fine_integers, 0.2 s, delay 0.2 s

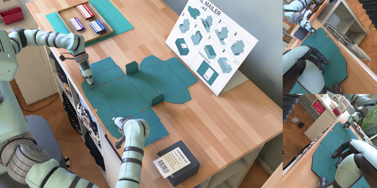R 429 -147 2, 1 13 -99, -1 99 13, 30, tips 12 9 91, 13 68 91, 5 37 63. L 427 154 2, 1 -12 -99, 0 99 -12, 30, tips 12 -10 91, 13 -68 91, 5 -37 62. Base. Camera 145 -790 1108, 32 54 -78, 86 -51 0
42851,-14706,178,-107,31279,2055,3022,1243,943,9096,1291,6774,9135,512,3676,6279,42733,15387,157,-69,31288,-1941,3012,1248,-956,9096,1312,-6786,9126,474,-3669,6207,0,0,0

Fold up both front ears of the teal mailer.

43016,-13993,1022,-123,31332,2228,1772,1279,1025,9091,1318,6834,9190,585,3667,6228,42927,14742,979,-37,31333,-2113,1808,1288,-1088,9093,1255,-6762,9091,472,-3667,6199,21,-13,-3
